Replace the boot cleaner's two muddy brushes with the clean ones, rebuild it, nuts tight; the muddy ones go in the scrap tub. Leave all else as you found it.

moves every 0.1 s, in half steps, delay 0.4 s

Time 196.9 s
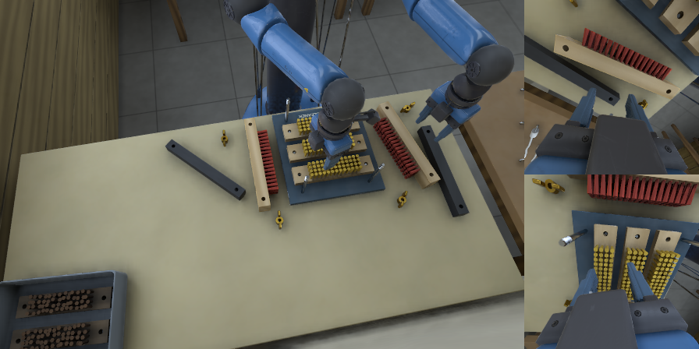C567 R527673342500600500452500588055e485615408 L603675362499600500437500577056e580618439

R380510520499428502500 L517514514500432500500
R378510519500428503500 L509508507500458500500
R378510519500428503500 L503504502500482500500
R378510519499428502500
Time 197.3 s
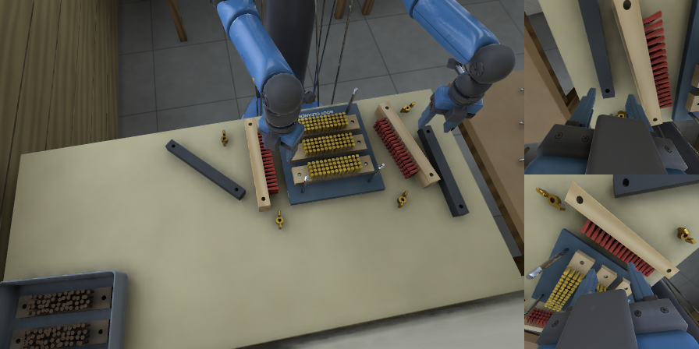C567 R500675347501600500413501549055e474618421 L608679367500600500401500510056e579618441

R378510519499428502500
R377510520500428503500
R378510519500428503500
R382510517500430503500
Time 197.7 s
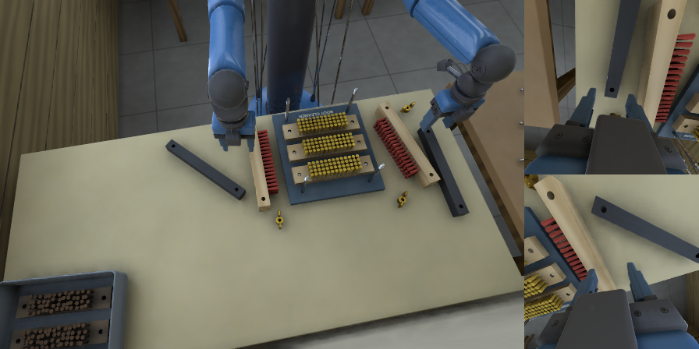C567 R474677351501600500400501496055e472618430 L610681368500600500401500483056e579618442

R390508517500436503500
R410508514500448503500
R441508507500466503500
R466506504500482503500
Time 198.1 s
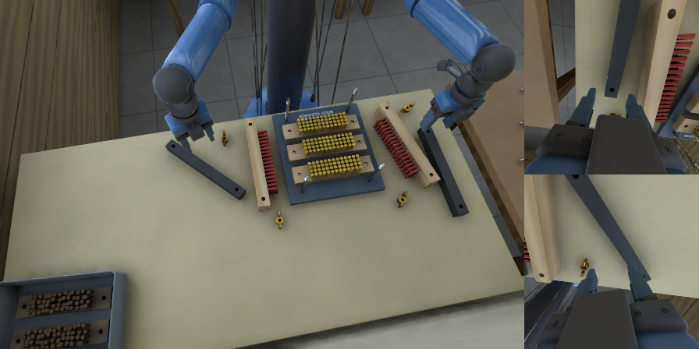C567 R448679356501600500417501444055e474618431 L610681368500600500401500484056e579618442

R486502502499492502500
hold
hold
hold
